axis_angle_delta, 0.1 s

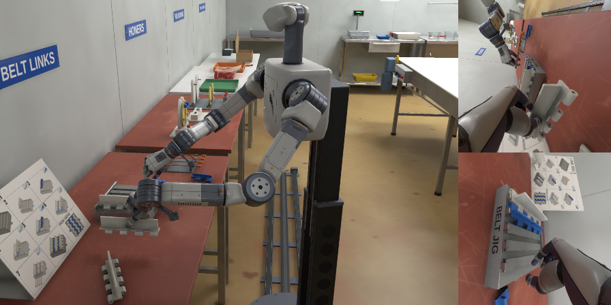R 584 -153 89, 31 -47 -83, 86 51 3, 10, tips 14 29 125, 15 64 125, 6 44 74, -10 40 66, -21 39 59. L 666 236 111, 58 -20 -79, 32 95 0, 0, tips 15 -39 124, 16 -55 126, 7 -45 64, -10 -42 57, -22 -41 52. Base. Camera 610 1558 848, -19 -91 -36, -98 20 0

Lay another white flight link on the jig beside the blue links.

right position: -1.0 -3.0 -0.8; rotation: -0.06 0.04 -1.00 10.0; gripper: 1.0; thumb: 0.0 0.0 0.0; index: 0.0 0.0 0.0; middle: 0.0 0.0 -0.1; ring: 0.0 0.1 -0.1; little: 0.0 0.0 0.0
left position: 0.1 -2.8 3.6; rotation: -0.53 0.79 -0.30 0.1; gripper: 0.0; thumb: 0.1 -0.7 -0.2; index: 0.1 0.7 -0.2; middle: 0.0 0.0 0.0; ring: 0.0 0.0 0.0; little: 0.1 0.1 0.1
base: 0.0 0.0 0.0
